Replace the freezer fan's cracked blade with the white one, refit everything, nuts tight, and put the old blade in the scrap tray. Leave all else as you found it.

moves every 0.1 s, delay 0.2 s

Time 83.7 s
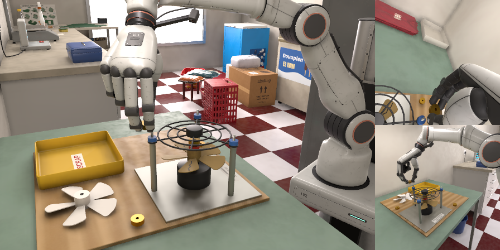C522 R481561415501600500486500401017t522548676i534586677m509586678r486561580l469560572e579517472

R476534458499513501500
R479536464499512502500
R482537469499512502500
R486539476499511502500
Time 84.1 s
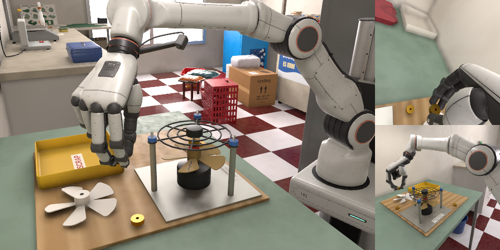C522 R470574398503600501468502405017t522548676i534586677m509587678r486561580l469560572e571524464

R490540483499509502500
R495538490499507502500
R498534495499505502500t499518494
R500524499500503502500
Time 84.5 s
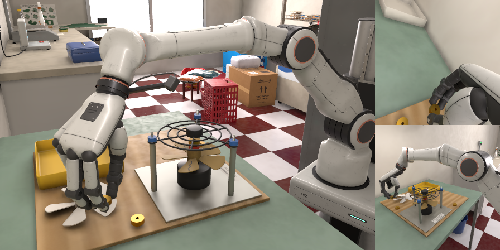C522 R464591387502600501454502411017t522548676i534586677m509587678r486561580l469560572e569528459

R500514501t499513496i499493498m500493497
R501505501t500505499i500498499m500498499
R501502501t500499500i500501500m500501500
Rt500499500i499501500m500501500
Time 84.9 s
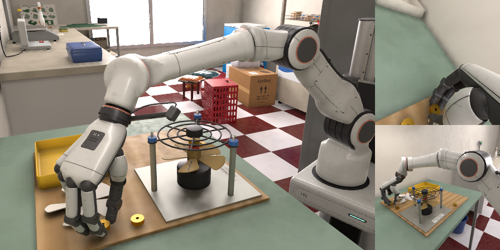C522 R463603386501600501450501414017t521548676i534586677m509587678r486561580l469560572e569528458

Rt500498500i499502500m500501500
Rm500501500
hold
hold
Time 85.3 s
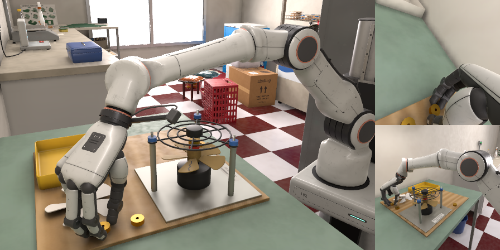C522 R463603386501600501450501414022t521545676i534588678m509589678r486561580l469560572e570528458

hold
hold
R501493500t500496500i500504500m500504500r500499502l500499502
R501485500t500497500i500503500m500503500r500497504l501498505
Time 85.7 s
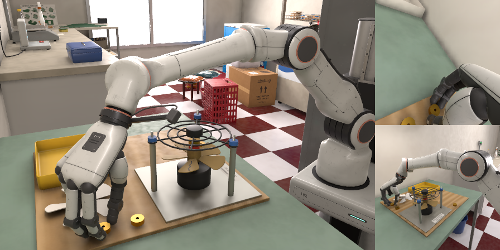C522 R463603386501600501450501414023t521545676i533589678m509589678r486561580l469560572e570528458

R501472501t500491500i500508500m500508500r500496505l500499505
R503462503500501500500t500492501m500507500r500498509l500499505
R506457507500502500500i500505501l500500504
R510459510500502500500t500497500r500500506l502497505
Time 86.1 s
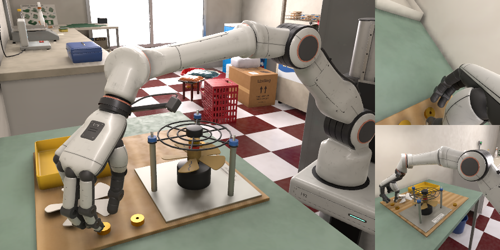C522 R463595386500600500450501414036t521539676i533595678m509596678r486558585l469558577e570527458

R514462514500503500500i500501500r500500503l501498504
R518467518500503499500r500500503l501499504
R523471523500503499500
R526477526500503500500
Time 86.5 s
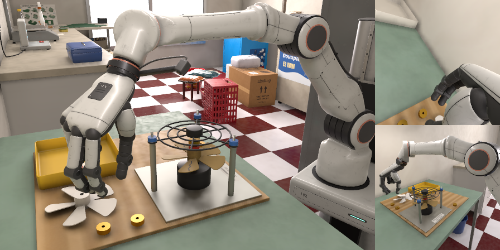C522 R468578391500600500446500416043t521534676i533598678m509599678r486557592l470555583e575522461

R532480531500503500500
R536482536501503499500
R539483540501503499500
R542483543501503499500
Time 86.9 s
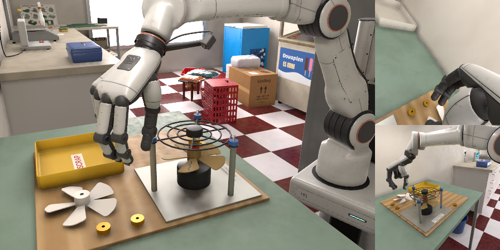C522 R480569403500600499442499418044t521534676i533599678m509599678r486557594l470556585e590511469

R542484543501503499500
R542486542501503499500
R537493537501503499500
R529500530
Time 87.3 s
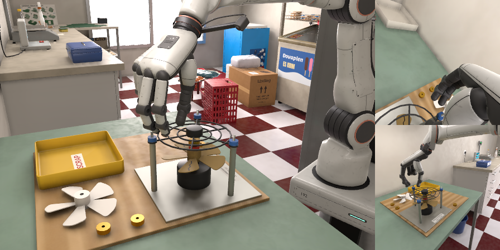C522 R497562420499600499438499422044t521534676i533599678m509599678r486557594l470556585e611503479

R518507519501501498500
R509509509501501498500
R503507503
hold
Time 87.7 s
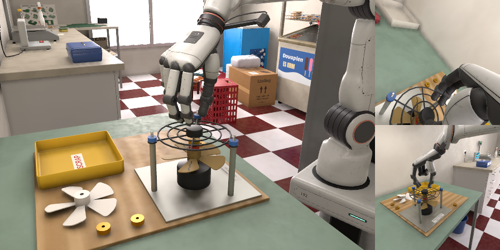C522 R508562431499600498435498424044t521534676i533599678m509599678r486557594l470556585e627501484

hold
hold
hold
R500505500
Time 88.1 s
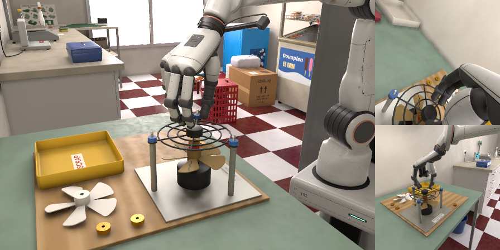C522 R509563432500600499435500424044t521534676i533599678m509599678r486557594l470556585e627501484

R500510500
R501513500
R501511500t500502500i500498500m500497500
R500507500t500505500i500496500m500495500
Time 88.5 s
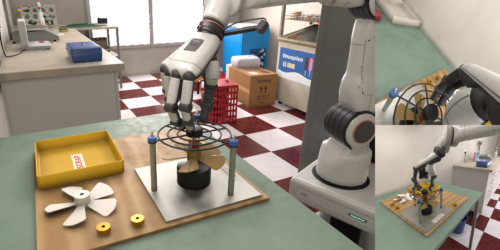C522 R508566431501600500435500424044t521534676i533599678m509599678r486557594l470556585e627501484

Ri500496500m500495500
R501500501t500504500i500496500m500495500
R501500501t500503500i500496500m500495500
Rt500499500i500496500m500500499
